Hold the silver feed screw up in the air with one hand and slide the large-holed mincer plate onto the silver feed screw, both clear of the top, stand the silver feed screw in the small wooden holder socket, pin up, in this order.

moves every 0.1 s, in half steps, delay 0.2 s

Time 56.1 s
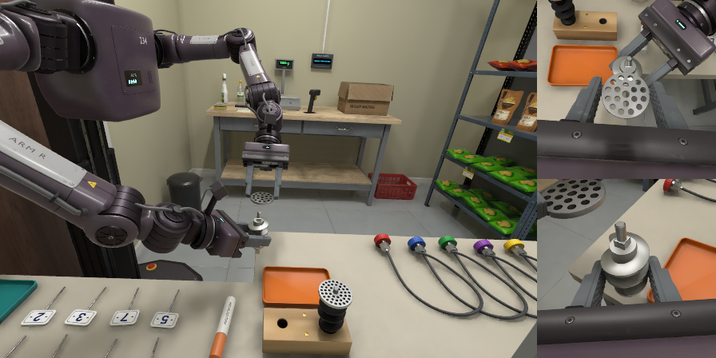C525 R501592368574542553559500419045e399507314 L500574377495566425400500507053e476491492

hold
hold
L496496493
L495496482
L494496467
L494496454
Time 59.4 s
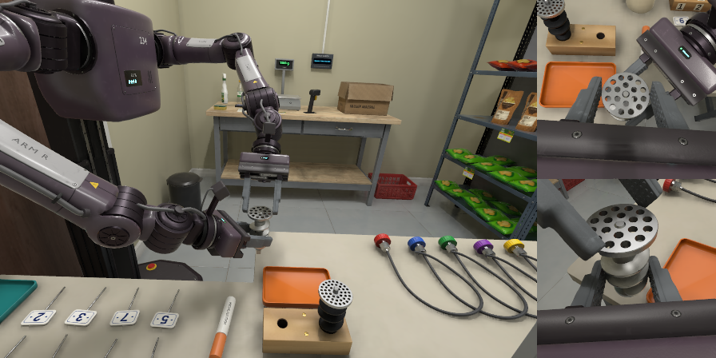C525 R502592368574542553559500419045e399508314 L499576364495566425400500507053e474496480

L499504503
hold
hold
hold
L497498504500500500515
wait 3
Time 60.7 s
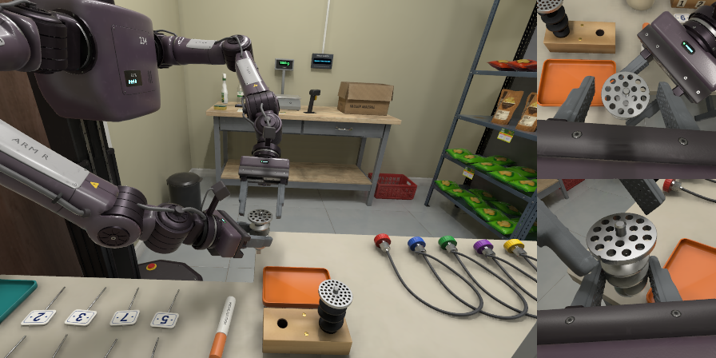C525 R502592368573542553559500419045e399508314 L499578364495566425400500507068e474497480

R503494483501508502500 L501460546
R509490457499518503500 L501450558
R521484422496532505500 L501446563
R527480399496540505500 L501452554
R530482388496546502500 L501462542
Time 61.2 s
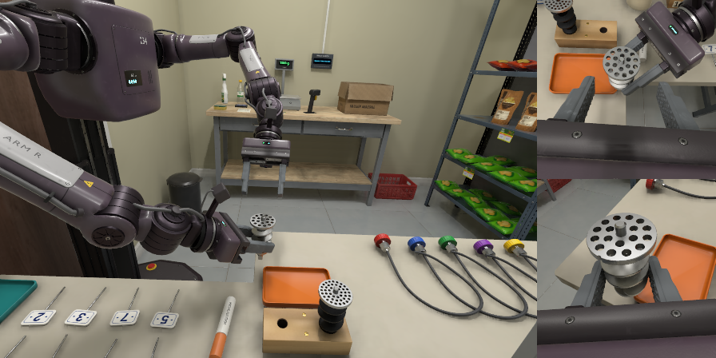C525 R504592360578544545550500413045e398507314 L500569375495566425400500506068e476490490

R530488388499546498500 L500476527
R528492393502544495500 L500488513
R523494414501536493500
R516494443501524493500 L497498504
R507492470499514494500e517504503
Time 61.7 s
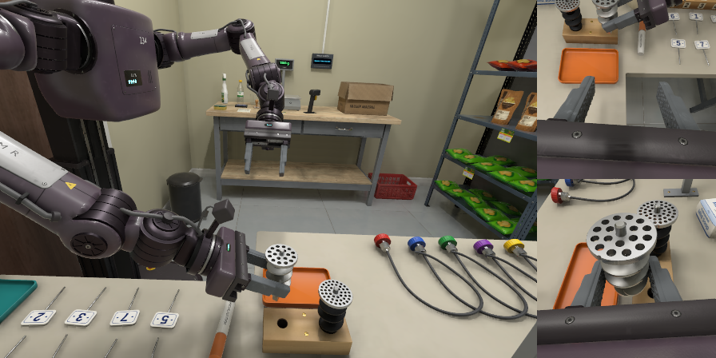C525 R512589330589545509510500401045e394506313 L501562383495566425400500507068e475484500

R500494491e514498502
hold
R497496504500500500500
hold
hold
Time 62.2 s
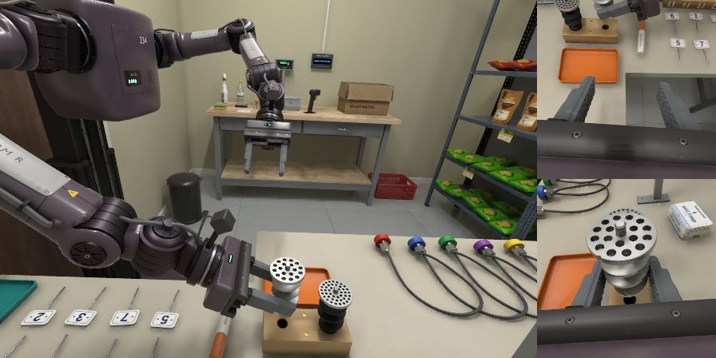C525 R514589324591542501501499400045e396507314 L500562383495566425400500507068e475484500

R497500504
R497506504
R497512504
R497516504
R497518504
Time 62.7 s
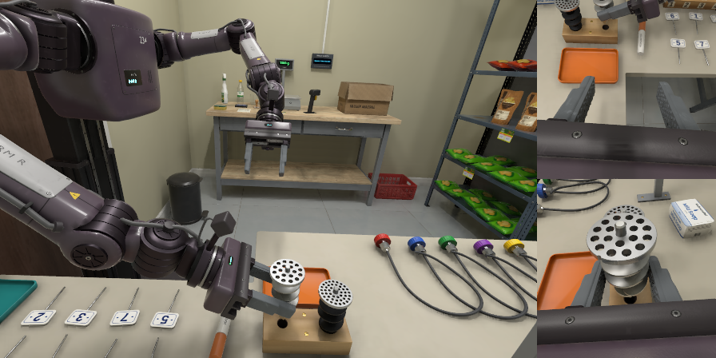C525 R514590324591542501501500400045e397507314 L501562383495566425400500507068e475484500

R497518504
R498516501
R497518504
R499516503
R498514501
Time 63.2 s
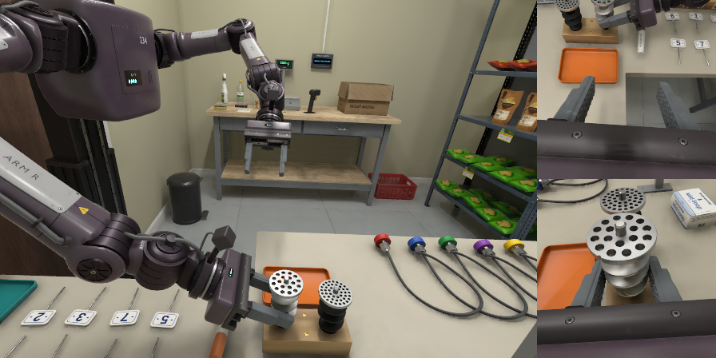C525 R514596324591542501501500400045e400510315 L501562383495566425400500507068e475484500

R497512504
R496504502
R496498502
hold
hold
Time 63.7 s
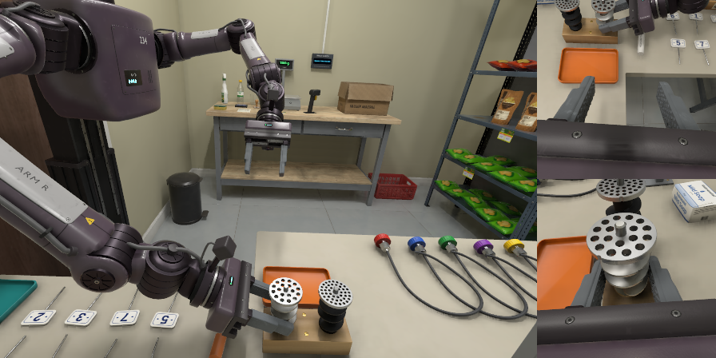C525 R514600324591542501501500400045e403512316 L501562383495566425400500507068e475484500

R499498503500500500515
hold
hold
hold
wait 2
R494496501
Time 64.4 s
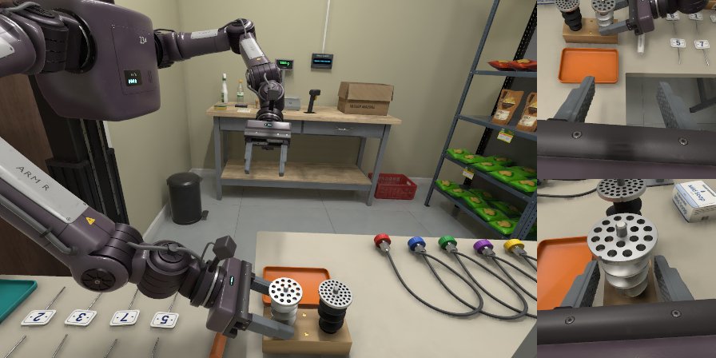C525 R514600324591542501501500400060e403512316 L501562383495566425400500507068e475484500

R487494502
R476488501
R462480501
R450470503
R441462503
R437458501
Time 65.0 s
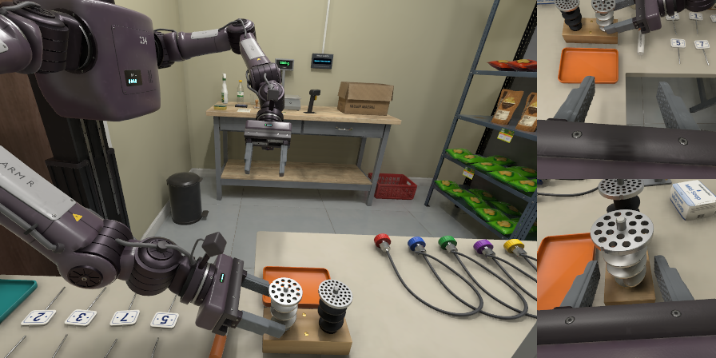C525 R509598324591542501501500400060e398510314 L501562383495566425400500507068e475484500

R440456501
R450462503
R465474502
R481486503
hold
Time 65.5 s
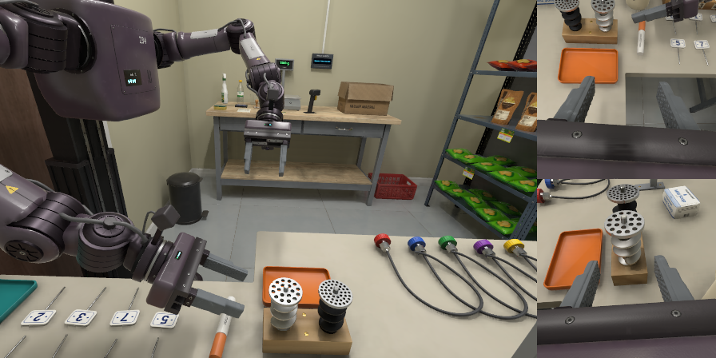C525 R494587324591542501501500400060e380502313 L500562383495566425400500507068e475484500

R498498501
hold
hold
hold
hold
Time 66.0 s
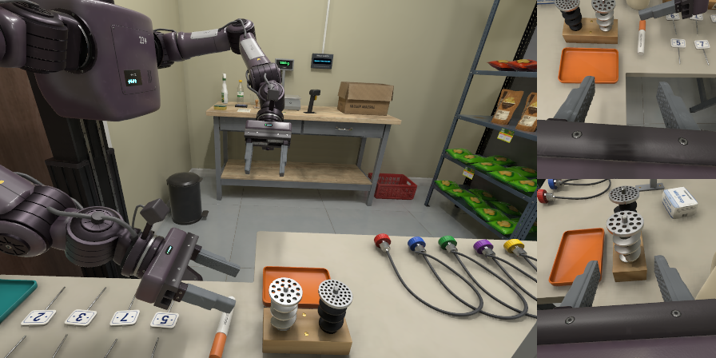C525 R492586324591542501501500400060e377501313 L501562383495566425400500507068e475484500

R498496501
hold
hold
hold
hold
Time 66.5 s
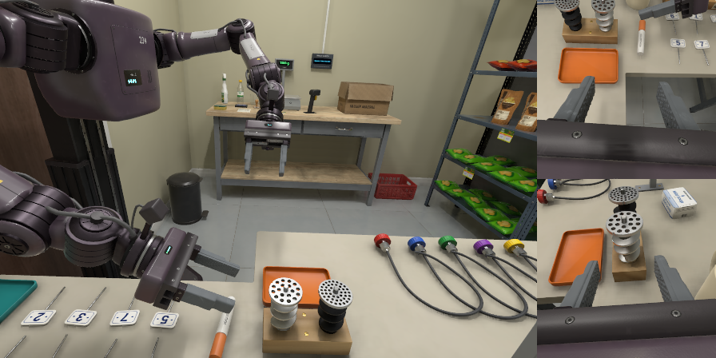C525 R491586324591542501501500400060e377501313 L500562383495566425400500507068e475484500

hold
hold
hold
hold
hold
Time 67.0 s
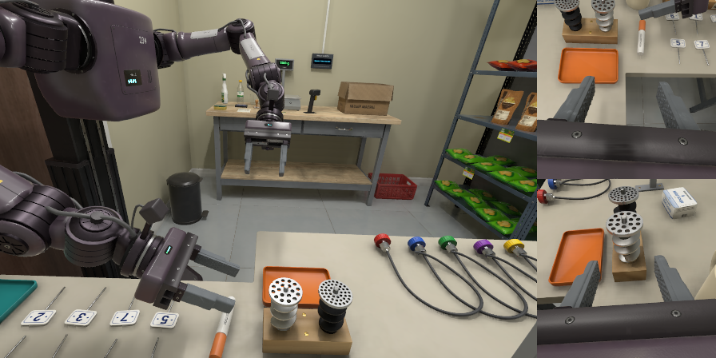C525 R491586324591542501501500400060e377501313 L500562383495566425400500507068e475484500

done
